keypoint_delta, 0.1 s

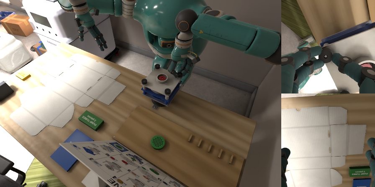R -263 449 709, 0 100 0, 83 0 -56, 126, tips 0 -75 146, 12 74 147, -12 74 147. L 132 517 539, 0 100 0, -85 0 -52, 12, tips 0 14 144, 12 -18 147, -12 -13 145. Base. Camera 1406, -5 77 64, 100 7 0

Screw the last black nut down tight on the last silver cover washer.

R500500500 L501499499509500508491500491t500474486i500525489m500518491 B500500500
